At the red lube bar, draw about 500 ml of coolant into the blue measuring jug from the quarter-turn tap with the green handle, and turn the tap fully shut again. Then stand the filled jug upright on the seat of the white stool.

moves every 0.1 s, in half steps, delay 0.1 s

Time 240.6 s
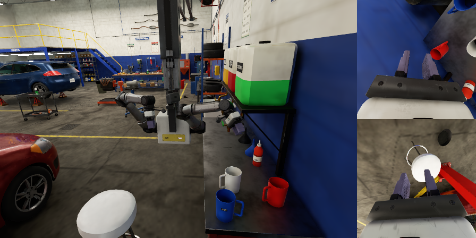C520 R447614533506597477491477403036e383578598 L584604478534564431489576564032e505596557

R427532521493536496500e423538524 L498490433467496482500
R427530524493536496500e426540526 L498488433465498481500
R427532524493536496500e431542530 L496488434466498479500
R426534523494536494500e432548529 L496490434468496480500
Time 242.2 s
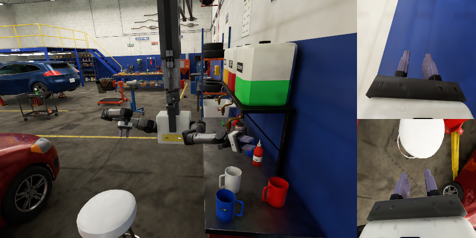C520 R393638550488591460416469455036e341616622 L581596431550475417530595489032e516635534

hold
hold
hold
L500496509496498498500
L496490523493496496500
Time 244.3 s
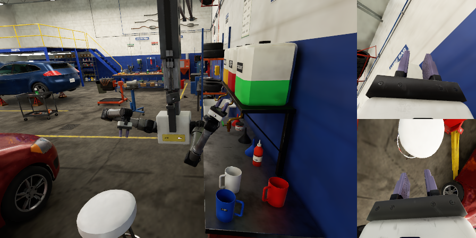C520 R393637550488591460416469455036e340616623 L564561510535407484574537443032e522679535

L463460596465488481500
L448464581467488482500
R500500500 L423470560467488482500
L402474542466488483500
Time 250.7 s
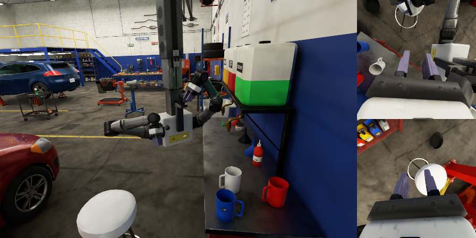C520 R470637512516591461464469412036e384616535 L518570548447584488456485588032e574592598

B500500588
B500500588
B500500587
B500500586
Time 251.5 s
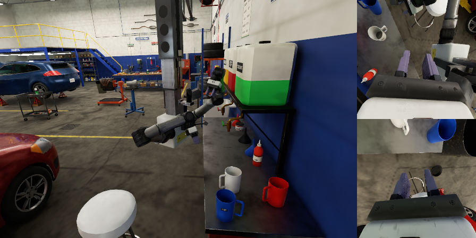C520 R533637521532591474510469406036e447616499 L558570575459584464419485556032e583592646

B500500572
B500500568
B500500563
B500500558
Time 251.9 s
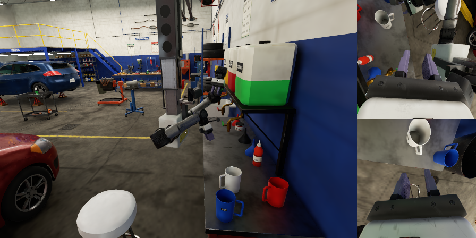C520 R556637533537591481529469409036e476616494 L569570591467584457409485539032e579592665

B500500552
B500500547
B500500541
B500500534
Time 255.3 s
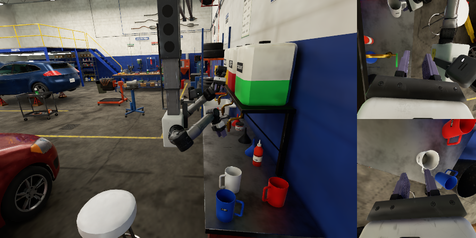C520 R575641541540591489542471414036e501624492 L577570609477584451403485519032e572592684

R484546406510520498500
R484548400510520498500
R483546399510520498500
R483546399510520498500
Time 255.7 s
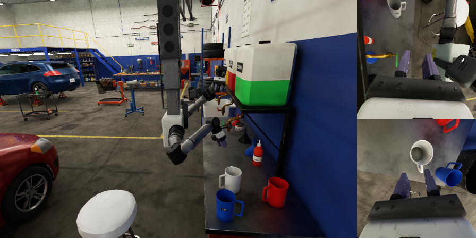C520 R572651520540591490528478407036e489644487 L577570609477584451403485519032e572592684

R484546400510522498500
R484548400510522498500
R483546401508520497500
R483544401508520497500
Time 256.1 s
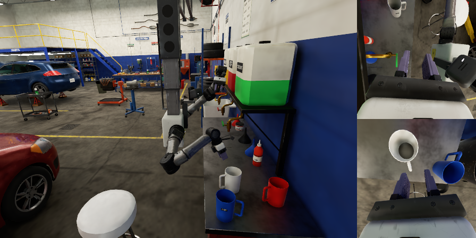C520 R568661499540591491514485402036e480658487 L577570609477584451403485519032e572592684

R484544400510520498500e471546508
R486546399510520498500e476540508
R486546401508520497500e479534508
R484546400507522498500e483524506
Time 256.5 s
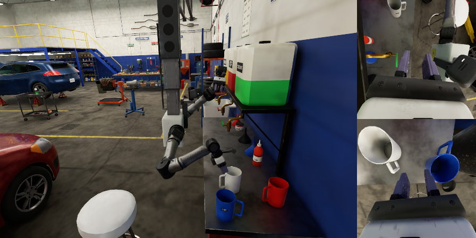C520 R565671478540591492499492400036e474666489 L577570609477584451403485519032e572592684

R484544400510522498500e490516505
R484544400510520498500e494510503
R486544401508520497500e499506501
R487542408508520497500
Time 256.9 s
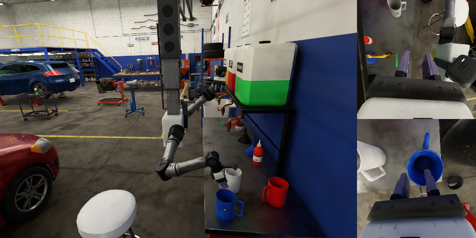C520 R561680458540591493484499401036e472669490 L577570609477584451403485519032e572592684

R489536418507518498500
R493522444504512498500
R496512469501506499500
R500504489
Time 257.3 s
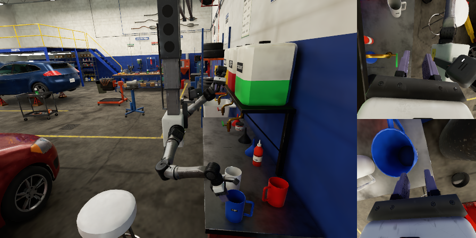C520 R559686445541591493475504403036e473667489 L577570609477584451403485519032e572592684

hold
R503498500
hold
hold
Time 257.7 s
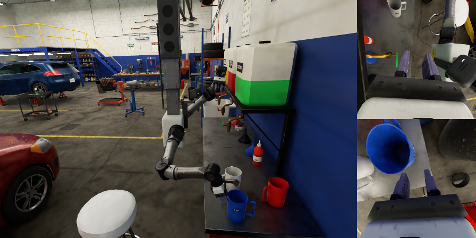C520 R559686445541591493475503403036e473667489 L577570609477584451403485519032e572592684

hold
hold
R501500501
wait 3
R516500498
R534500496
R556498493
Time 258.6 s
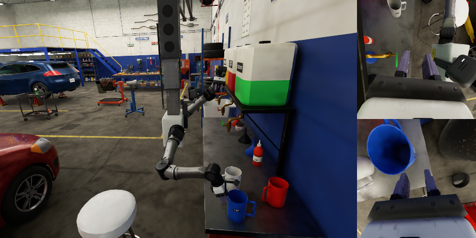C520 R561687445541591493475504403036e476664488 L577570609477584451403484519032e572592684

R571498492
R565498495
R547500497
R521502498
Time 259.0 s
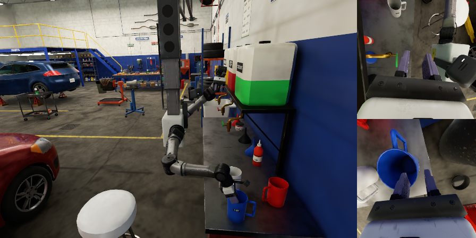C520 R574686443540591493475504403036e485653487 L577570609477584451403485519032e572592684

R506500500
hold
hold
R504512498
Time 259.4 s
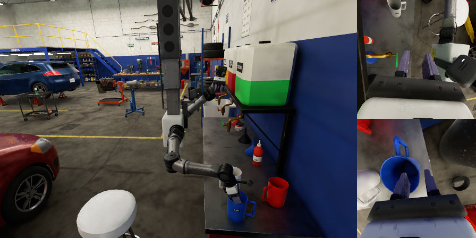C520 R576686443541591493475504403036e486653487 L577570609477584451403485519032e572592684

R507524498
R511542500
R513554501
R510556501
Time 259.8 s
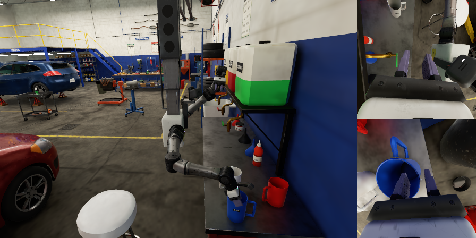C520 R578694443541591493475504403036e488652487 L577570609477584451403485519032e572592684

R503548500
R500534500
R499522499
R500510500
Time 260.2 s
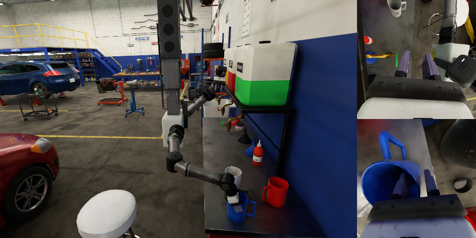C520 R578702443541591493475503403036e489652487 L577570609477584451403485519032e572592684

hold
R500500500
R500500500500500500464
hold
hold
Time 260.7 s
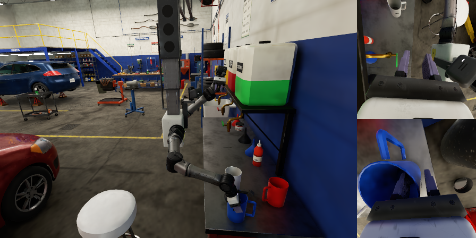C520 R578702443541591493475503403034e489652487 L577570609477584451403485519032e572592684

hold
hold
hold
hold
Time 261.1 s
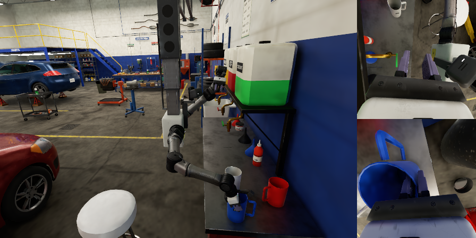C520 R578702443541591493475504403010e489652487 L577570609477584451403485519032e572592684

hold
R499498499
R500492500
R501482499
R501458499
R500434500
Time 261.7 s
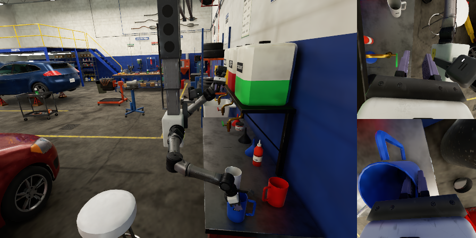C520 R578700443540591493475503403010e489652487 L577570609477584451403485519032e572592684

R500414500
R500408500
R501404499
R503406500
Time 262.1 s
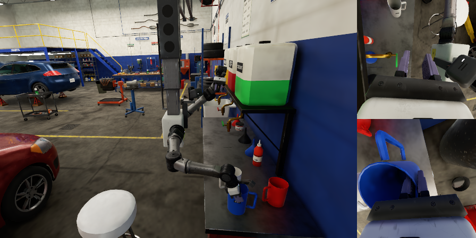C520 R578682443541591493475503403010e489649487 L577570609477584451403485519032e572592684

R502408504
R502414510
R504434531500496500500
R507456559500490500500
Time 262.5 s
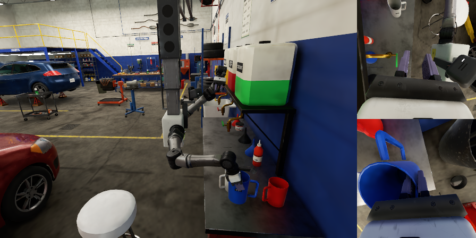C520 R578664444541591493475503403010e492645487 L577570609477584451403485519032e572592684

R510478586500488500500
R511492602500486500500
R512498607501484501500
R513500609503484500500
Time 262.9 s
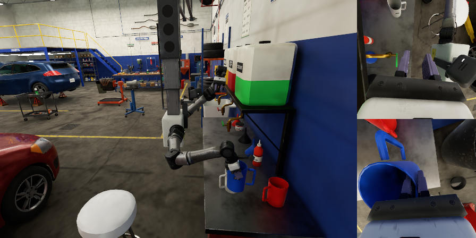C520 R581660463541591496484502401010e489648487 L577570609477584451403484519032e572592684

R513500609503484500500
R512500610503482500500
R512498610503482500500
R512500610500484500500
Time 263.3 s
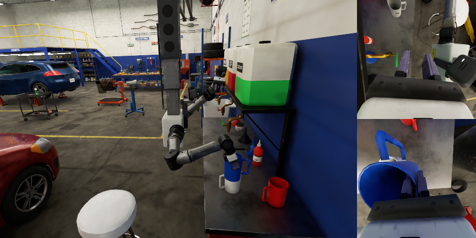C520 R583659485541591501496503400010e489648487 L577570609477584451403485519032e572592684

R512500610500484500500
R513500611503484500500
R512500610503484500500
R512498610501482501500
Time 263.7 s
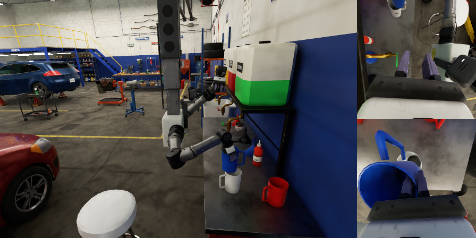C520 R586659508541591506507503400010e493644487 L577570609477584451403485519032e572592684

R512498610501482501500
R512498610501484499500
R512498610501484499500
R513500609501484501500e554458515
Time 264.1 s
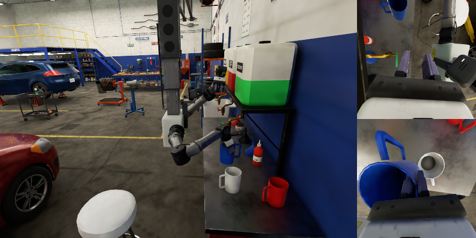C520 R588659531540591510518503402010e502638489 L577570609477584451403485519032e572592684

R513498603501484501500e554456518
R510498589501486499500e550464520
R505500562501490499500e533474515
R504500534e520488508
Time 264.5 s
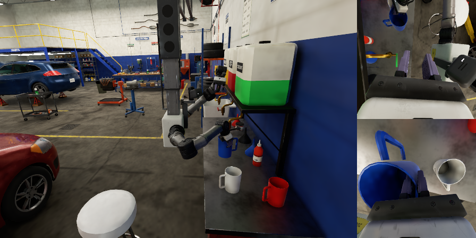C520 R591658551539591514529503404010e512631492 L577570609477584451403485519032e572592684

R502500513501498501500e509496503
R500500503
hold
hold
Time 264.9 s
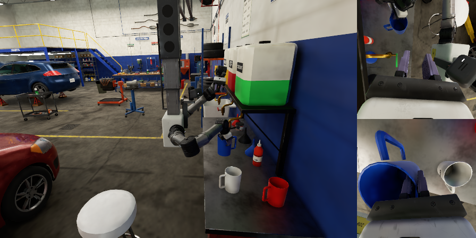C520 R591659554538591515530504405010e513630492 L577570609477584451403485519032e572592684

hold
hold
Le495494506
Le485482516
Le478472523
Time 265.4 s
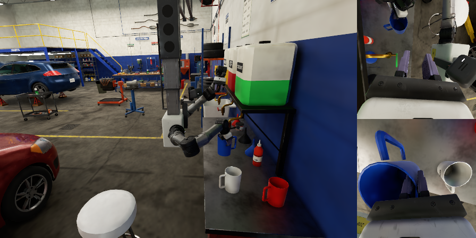C520 R591658553538591515530504405010e513630492 L577570609477584451403484519032e571591685

Le474468525
Le471468522
Le469468521
Le468468517
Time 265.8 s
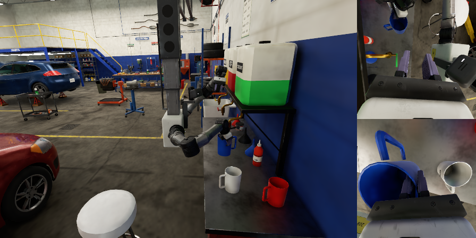C520 R591658553538591515530504405010e513630492 L577570609477584451403484519032e565584690

Le466470512
Le466470509
Le463470507
Le462472503
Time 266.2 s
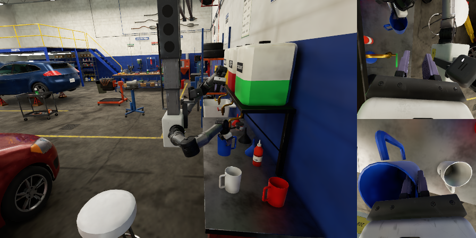C520 R591658553538591515530504405010e513630492 L577570609477584451403484520032e558578692

Le462474500
Le469478498
hold
hold
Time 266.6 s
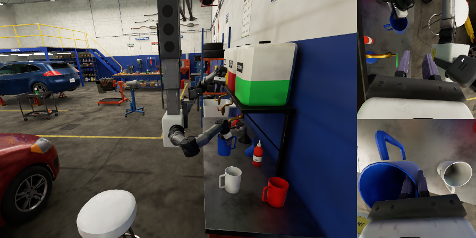C520 R591658553538591515530503405010e513630492 L577570609477584451403485519032e552573692

hold
R503504506 L503508503
R506512514 L506520505500500497500
R514530535 L513546512501498493500
R520548555 L518572519504496490500e503502552
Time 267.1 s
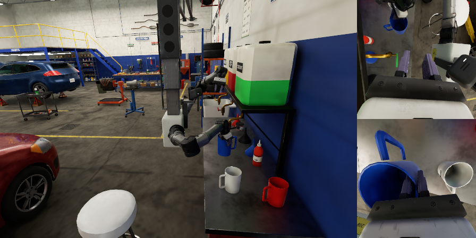C520 R592660555538591515530503405010e516630493 L578573610478584451403486519032e553574696

R525562570 L522592526505496489500e503506561
R526566574 L523600528505496486500e506508558
R529566577 L526604528505496486500e509512555
R529566577503500500500 L526604528505496486500e507512548
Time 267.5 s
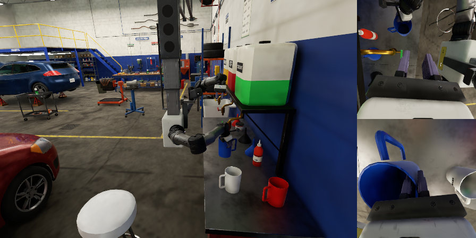C520 R597673570538591515530503405010e531628500 L583592615487587453401494516032e554576708

R529566577 L526604528505496486500e507512542
R529564574 L526604528505496486500e507512537
R528554573 L526602528505496486500e507512531
R529544571 L525602529505498486500e506512525
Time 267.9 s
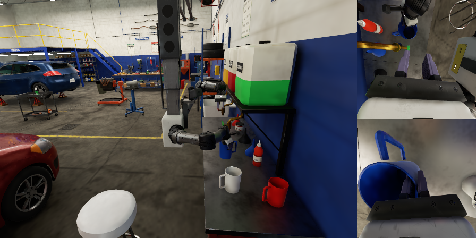C520 R603687586538591516530504405010e547629511 L588615621498590456401504513032e556578716

R527530564 L522594526505498486500
R523522555 L520584522504496487500
R515512536 L515558514503496491500
R509506520e516496521 L507532510
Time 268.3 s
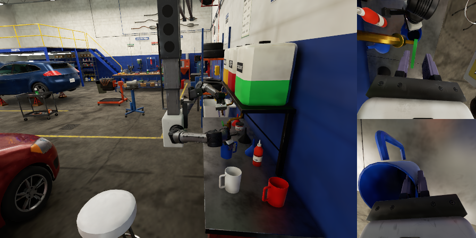C520 R609693598538591516530504405010e558631520 L593633626507591459401513511032e557580719

L503510503501500499500
L501502501
hold
hold
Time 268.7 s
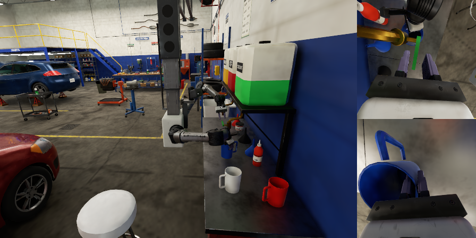C520 R609694600538591516530504405010e558630521 L593636626508591460402514511032e557581719

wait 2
R500500500 L502510504
L503522508
L508542515
L508556518
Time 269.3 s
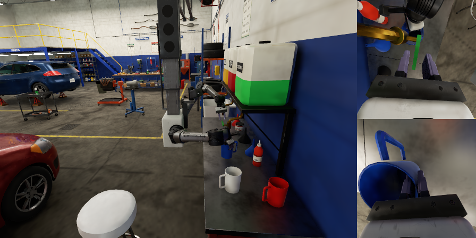C520 R609694600538591516530504405010e558630521 L594639628508591460402514511032e559582720

L508558515e511512505
L504548507e508506497
L501534501
L501520499
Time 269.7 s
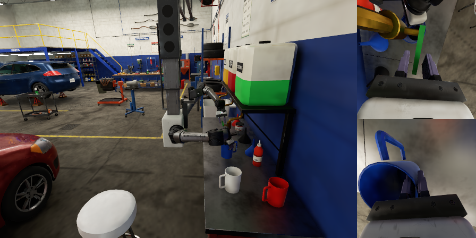C520 R609694600538591516530504405010e558630521 L595650630508591460402514511032e561584721

hold
L500502500
L500500500500500500468
hold
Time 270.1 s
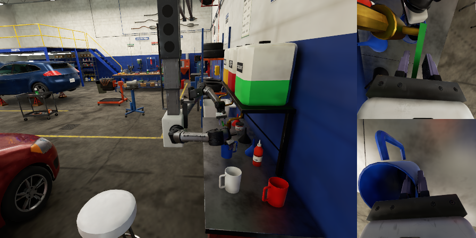C520 R609694600538591516530504405010e558630521 L595652630508591460402514511032e561584720

hold
hold
hold
hold
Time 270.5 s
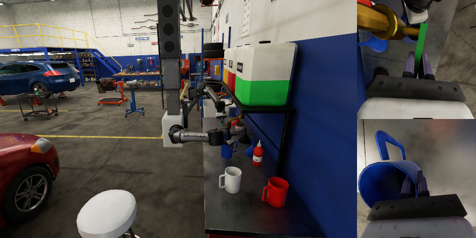C520 R609694600538591516530504405010e558630521 L595652630508591460402513511012e561584720

L499502501499500499500
L499504499490500499500
L498510496480500501500
L498514493470500499500
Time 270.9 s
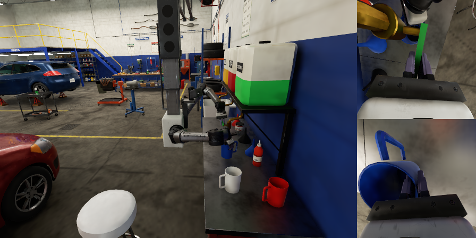C520 R609694600538591516530504405010e558630521 L595653630506588454401512510012e563587723

L498516493465500500500
L498516490462500500500
L498516490462500500500
L498516487462500500500
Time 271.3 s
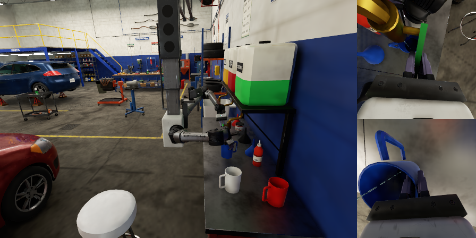C520 R609694600538591516530504405010e558630521 L595656628504573432401512507012e568597733

L497516486460498501500
L498514484460498501500
L498514484460498501500
L497512483462498500500
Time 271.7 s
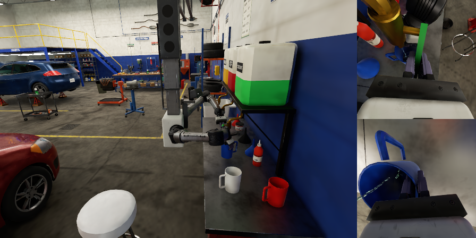C520 R609694600538591516530504405010e558630521 L595658625501551414401510504012e574614741

L498510482462498500500
L497510480462498500500
L497508480460498501500
L497508477460498501500
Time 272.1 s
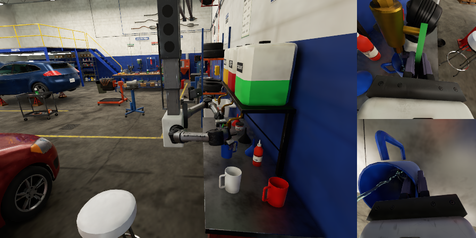C520 R610694600538591516530504405010e558630521 L594660622500525403400507502012e580637746

L497506477462496503500
L497504477462496503500
L497502477463496501500
L497502480469496501500
